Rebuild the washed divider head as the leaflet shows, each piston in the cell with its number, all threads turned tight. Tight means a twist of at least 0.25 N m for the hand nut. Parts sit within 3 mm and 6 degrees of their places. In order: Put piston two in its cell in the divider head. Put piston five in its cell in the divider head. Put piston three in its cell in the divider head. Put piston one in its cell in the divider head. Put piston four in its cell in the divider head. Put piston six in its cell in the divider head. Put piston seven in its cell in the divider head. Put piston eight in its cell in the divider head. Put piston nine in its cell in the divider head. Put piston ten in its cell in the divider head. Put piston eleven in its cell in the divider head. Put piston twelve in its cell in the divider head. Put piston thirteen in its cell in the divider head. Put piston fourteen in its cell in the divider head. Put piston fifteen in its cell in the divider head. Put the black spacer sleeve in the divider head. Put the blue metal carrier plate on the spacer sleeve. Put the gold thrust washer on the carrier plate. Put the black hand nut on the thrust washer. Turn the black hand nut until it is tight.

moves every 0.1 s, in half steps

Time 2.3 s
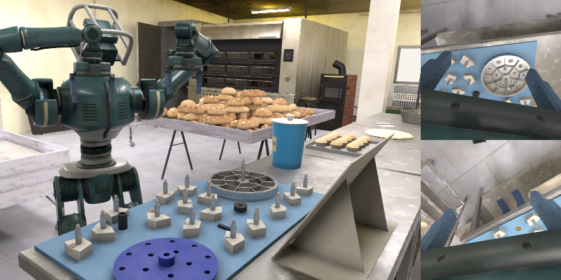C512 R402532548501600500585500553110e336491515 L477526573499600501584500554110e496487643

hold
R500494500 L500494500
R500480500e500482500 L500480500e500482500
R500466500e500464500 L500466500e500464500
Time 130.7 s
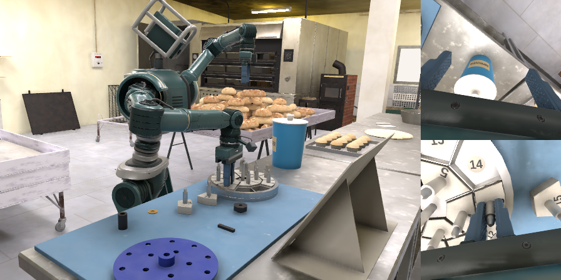C512 R517595527500600500452500412014e459535481 L539517649499600500521500598110e502478712

hold
hold
R500496500500500498500
R500484500
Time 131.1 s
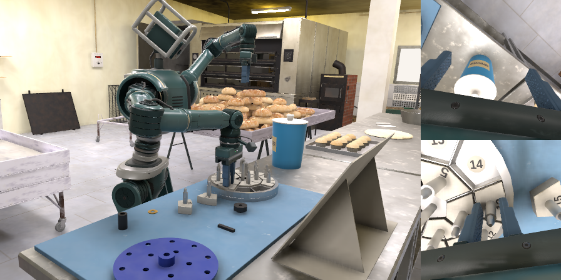C512 R517595527500600500452500412025e459535480 L539517649499600500521500598110e502478712

R500466498
R500442498
R498426498500498500515e498472498
R487432489500496500500
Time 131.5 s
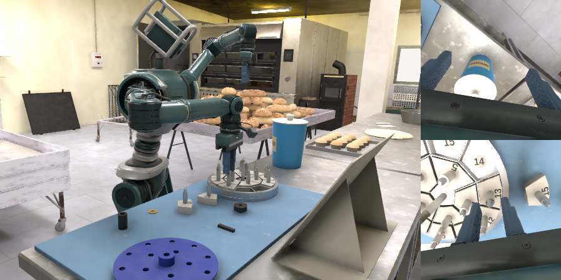C512 R517584526501600500452501412029e458531480 L539517649499600500521500598110e502478712

R472456474500490502500
R453480453500482502500
R438494436500474500500
R429506427500470500500
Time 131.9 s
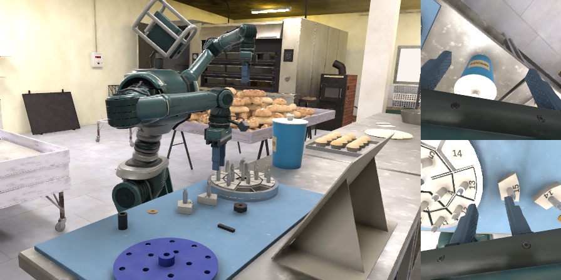C512 R506578516501600500466501406040e444529478 L539517649499600500521500598110e502478712

R429516427500470500500
R429522427498470500500
R429522429498470500500
R434518435500472502500
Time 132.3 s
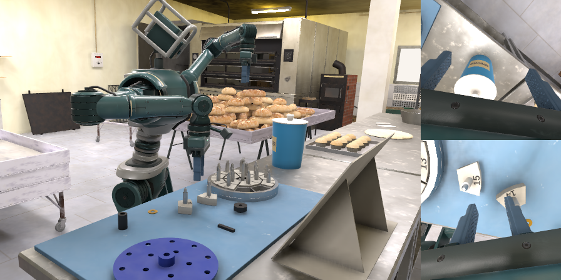C512 R491582501501600500487500401040e421528481 L539517649499600500521500598110e502478712

R444514444500476502500e426500521
R461508459500484500500
R480502475
R491500489
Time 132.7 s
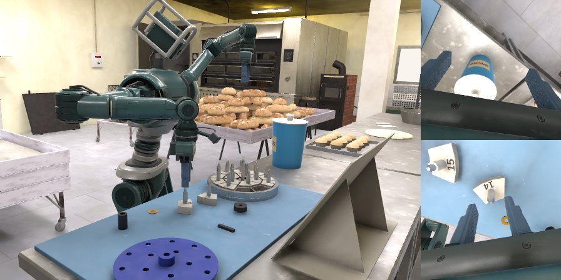C512 R484584494501600501496501400040e409528485 L539517649499600500521500598110e502478712

hold
hold
hold
R500512500498500502495
R500528500498500502491
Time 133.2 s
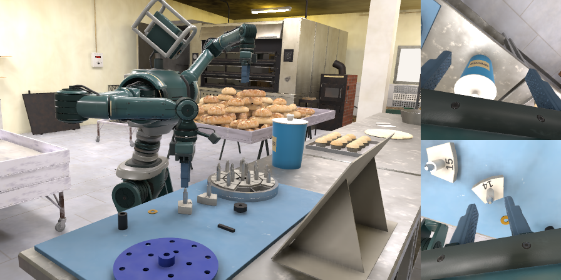C512 R483584494501600500496500400040e409528485 L539517649499600500521500598110e502478712

R498550502
R498562502500500500495
R498552502
R500534500500500500474
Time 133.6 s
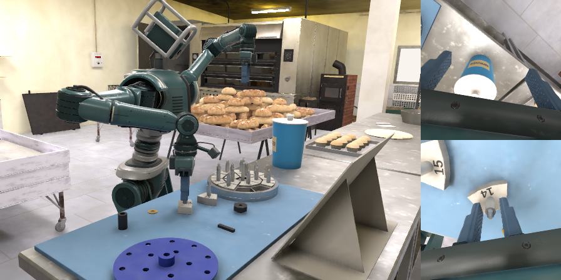C512 R483595494500600500496500400026e410527484 L539517649499600500521500598110e502478712

R500516500
hold
hold
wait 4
R500498500
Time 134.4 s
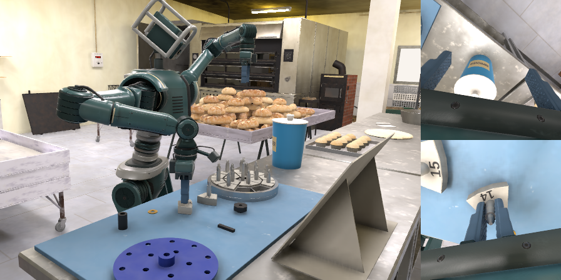C512 R483597494500600500496500400013e411527484 L539517649499600500521500598110e502478712

R500484500
R502460500500502500500
R506430504500518500500
R513410509500540500500
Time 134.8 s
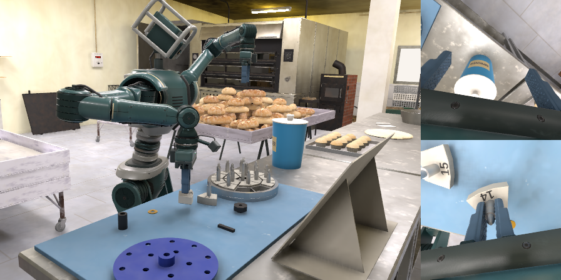C512 R484587494500600500487500401013e410527484 L539517649499600500521500598110e502478712

R531414520500558500500
R548426529500570500500
R565448539500574500500
R575468545500576500500
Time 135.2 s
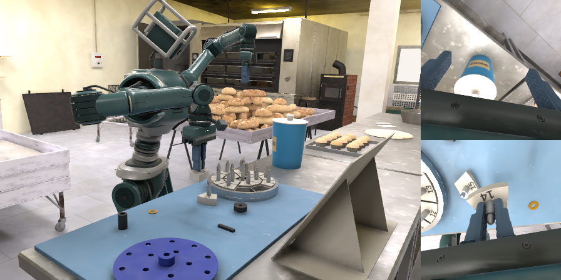C512 R495573501500600500442500419013e421528480 L539517649499600500521500598110e502478712

R581486552500578500500
R581498552500576500500e605500491 Le500500500
R581502552500576500500
R581500550500576498500
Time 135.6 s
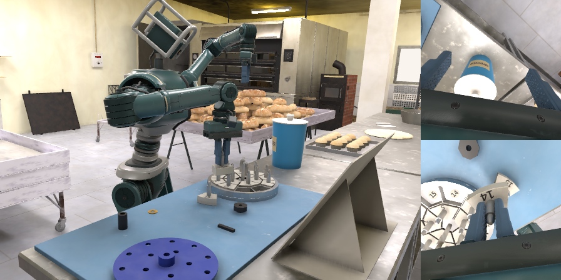C512 R512573511499600500408499461013e444529478 L539517649499600500521500598110e502478712

R581502552500578498500
R581504552500576500500
R571514545500562500500
R556526536500544500500
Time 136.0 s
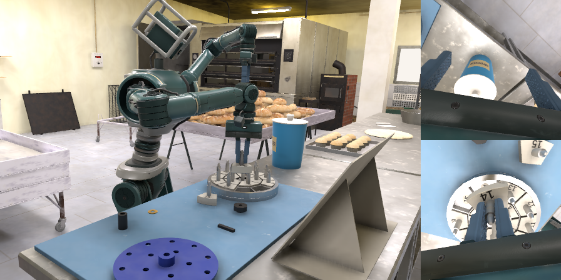C512 R527575521499600500400499508013e464529482 L539517649499600500521500598110e502478712

R531550520500524498500
R510568507
R500560498
R498538498
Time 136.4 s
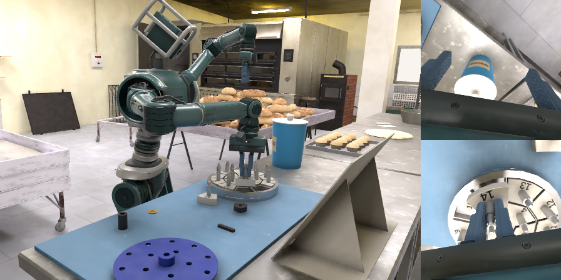C512 R530586522500600500401500515013e467533483 L539517648499600500521500598110e502478712

R500516500
hold
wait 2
R500500500
R500502500
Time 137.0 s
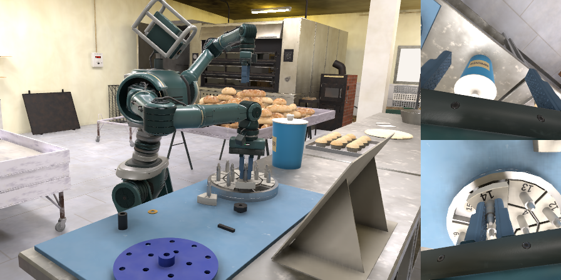C512 R530588522500600500401500515013e467534483 L539517649499600500521500598110e502478712

R500506500
R500508500
R500510500
R500510500
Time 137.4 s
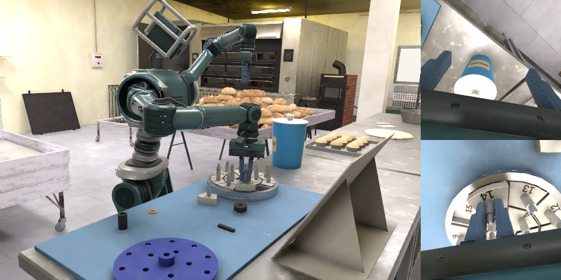C512 R530589522500600500401500515013e467535483 L539517649499600500521500598110e502478712

R500510500
R500508500
R500508500e500498500
R500510500e500498500
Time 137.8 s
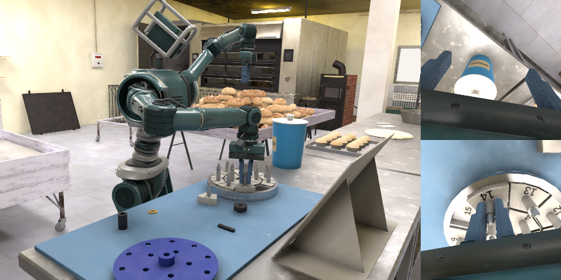C512 R530592522500600500401500515013e467535483 L539517649499600500521500598110e502478712

R500510500e500500500
R500510500e500502500
R500508500e500502500
R498506500e500500500
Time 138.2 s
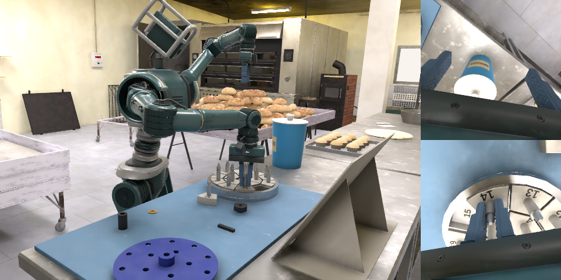C512 R530594522500600500401500515013e467535483 L539517649499600500521500598110e502478712

R498504500
hold
hold
R500502500500500500512
hold
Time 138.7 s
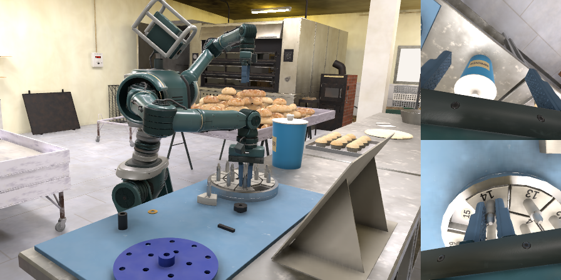C512 R530594522500600500401500515019e467535483 L539517649499600500521500598110e502478712

R500500500
R500496500
R500480500
R500460500
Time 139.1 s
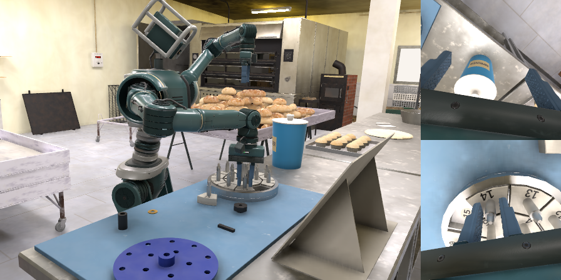C512 R530593522500600500401500515025e467535483 L539517649499600500521500598110e502478712

R500434500
R496422498502500500515
R475438488
R446470476500500500500
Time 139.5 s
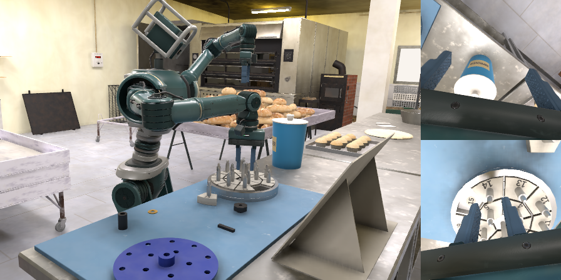C512 R528579521500600501401500515037e465531482 L539517649499600500521500598110e502478712

R418502466
R406522461500498500500
R404528461
R414522464
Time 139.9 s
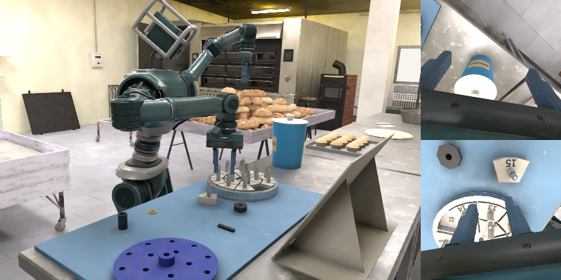C512 R510582514501600500401501514040e444531478 L539517649499600500521500598110e502478712

R440512476
R463506485
R484502493
hold
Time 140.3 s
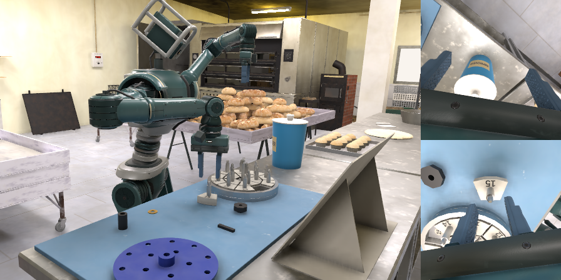C512 R501584511501600500401500514040e433530478 L539517649499600500521500598110e502478712

R500500500
hold
R500502500500500500495
R502514500
R502530500498500502495
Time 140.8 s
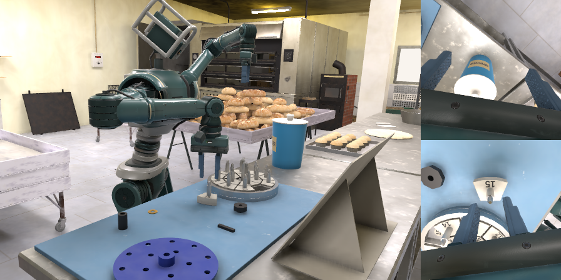C512 R501585510500600500401500514035e433530478 L539517649499600500521500598110e502478712

R502550502
R502562502500500500496
R500554500
R498536500500500500474
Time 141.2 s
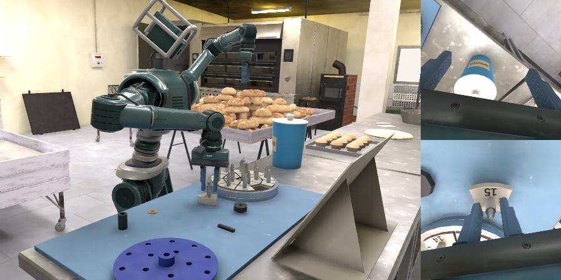C512 R501595511499600500401499514026e435532478 L539517649499600500521500598110e502478712

R500516500
hold
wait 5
R500500500
R500486500
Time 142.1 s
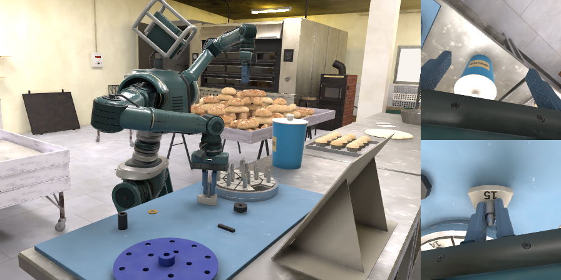C512 R501598511500600500401500514013e435532478 L539517649499600500521500598110e502478712

R500464500500498500500
R506434500500486500500
R514410505500474500500
R533406512500460500500
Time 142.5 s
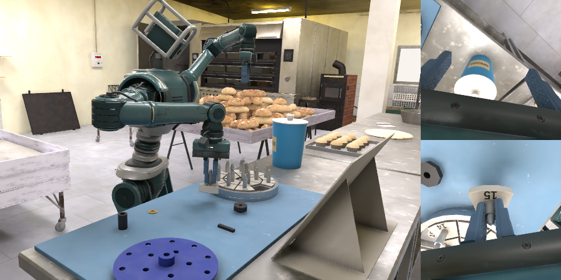C512 R502585511500600500400500505013e435531478 L539517649499600500521500598110e502478712

R553416520500450500500e568486501 Le500500502
R574438527500444500500
R590462534500442500500
R598484539500442500500
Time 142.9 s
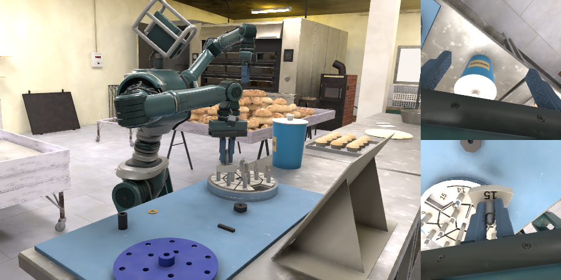C512 R516572516499600500406499467013e453529479 L539517649499600500521500598110e502478712

R602496539500444498500
R602504539500444498500
R596510537500448498500
R572522527500462498500
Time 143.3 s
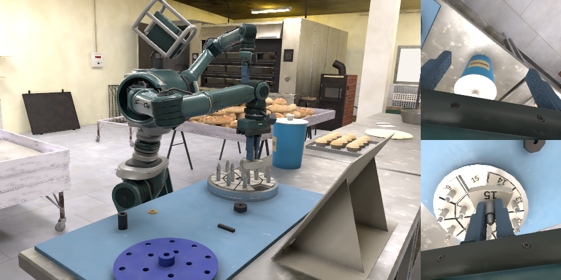C512 R537572524499600500426499432013e475529486 L539517649499600500521500598110e502478712

R545538517500478498500
R522558508e515516509
R506570502e498522500
R500558498e494520498
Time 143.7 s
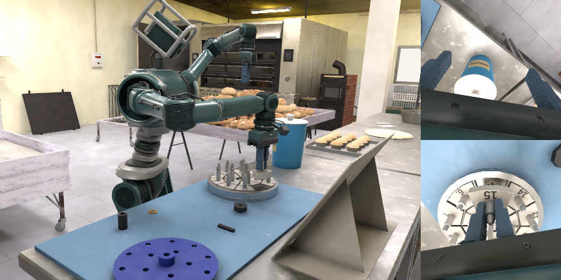C512 R543583526499600500433499425013e479533489 L539517649499600500521500598110e502478712

R498538500e494514498
R500516500e496504498
hold
hold
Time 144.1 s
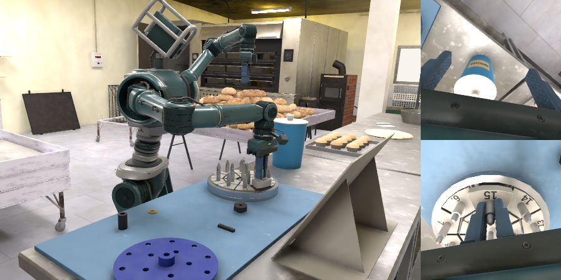C512 R543588526500600500433500426013e479534489 L539518649499600500521500598110e502478712

hold
hold
R500502498
R500504498
R498506498500502500500
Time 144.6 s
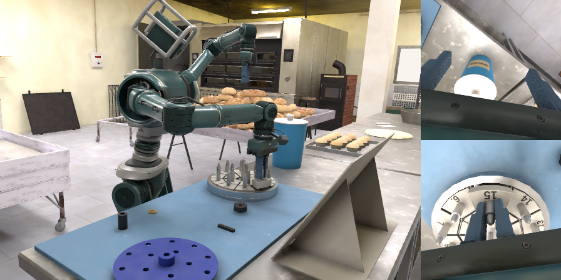C512 R543588526500600500433500426013e479534489 L539517649499600500521500598110e502478712

R498508498
R498510500
R500510500
R500510500
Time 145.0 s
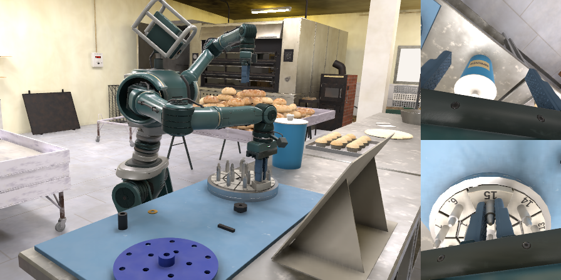C512 R543590526500600500433500426013e479535488 L539517649499600500521500598110e502478712

R500510500
R500510500
R500510500
R500510500
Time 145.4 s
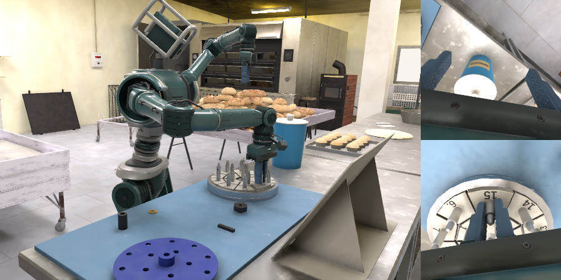C512 R543592526500600500433500426013e479536489 L539517649499600500521500598110e502478712

R500508500
R500506500
R500504500
hold
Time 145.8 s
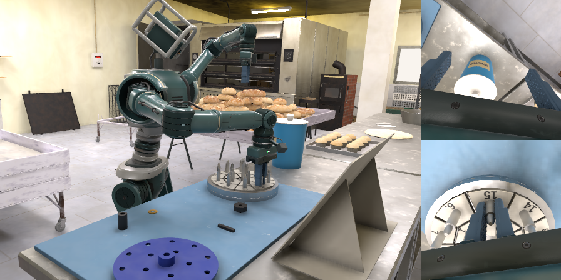C512 R543594526500600500433500426013e479537489 L539517649499600500521500598110e502478712

hold
R500500500
hold
R500500500500500500512
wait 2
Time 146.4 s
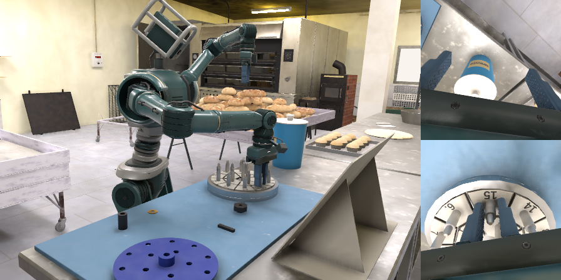C512 R543594526500600500433500426025e479537489 L539517649499600500521500598110e502478712

hold
R500498500
R500482500
R500460500
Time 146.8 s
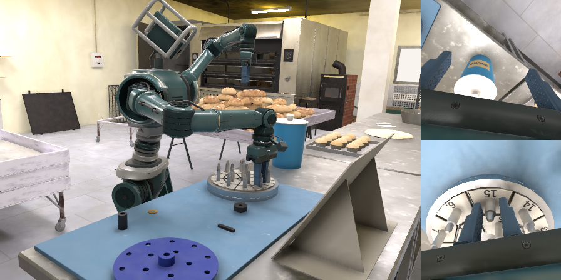C512 R543592526500600500433500426025e479536489 L539517649499600500521500598110e502478712

R500432500
R494420496500500500521
R473434482
R446462464
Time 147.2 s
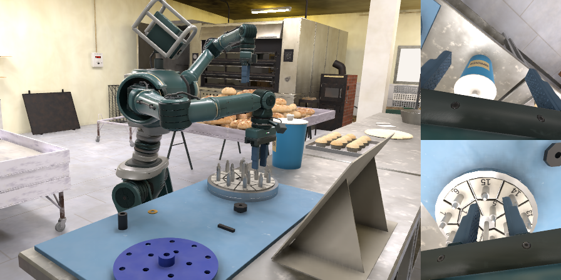C512 R539578523500600500433500426039e477531487 L539518649499600500521500598110e502478712

R422484446
R408494438
R402500435
R402502435
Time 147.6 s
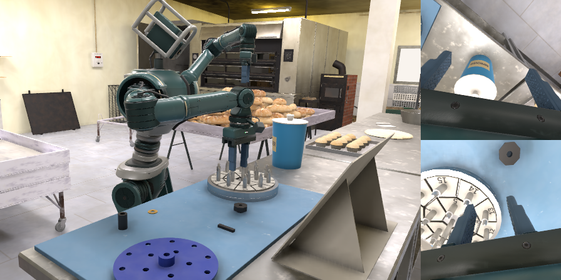C512 R520577511500600500432500426046e456531480 L539517649499600500521500598110e502478712

R402502435
R402500435
R402500435
R402500435
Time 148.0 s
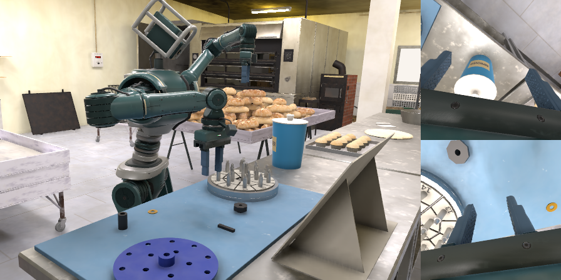C512 R502577499500600500433501426046e431529479 L539517649499600500521500598110e502478712

R402500435
R402500435e388496532
R404500435500502500500e395498541
R404504435e405500546
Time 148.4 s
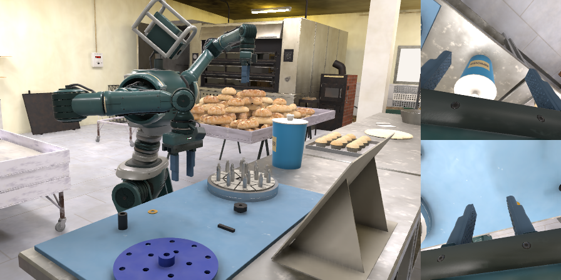C512 R482577486501600501432501426046e407528486 L539517649499600500521500598110e502478712

R404516435e416498548
R406530437e426496549
R410542440e435498548
R412546442
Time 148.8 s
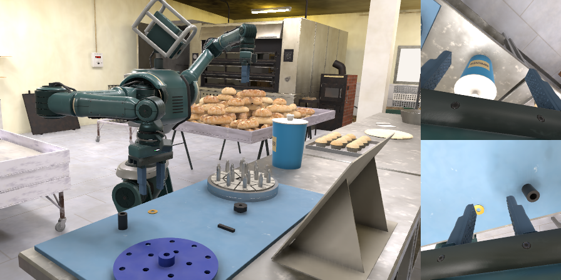C512 R460584472501600501432501427046e391527496 L539517649499600500521500598110e502478712

R418542444
R423534449498500502500
R442520462
R463508477
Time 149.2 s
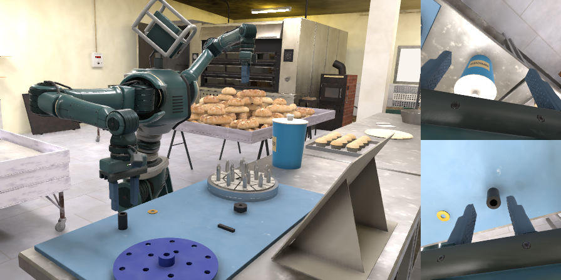C512 R446590464500600500432500427046e384526503 L539517649499600500521500598110e502478712

R485502489
Re498508502
hold
hold
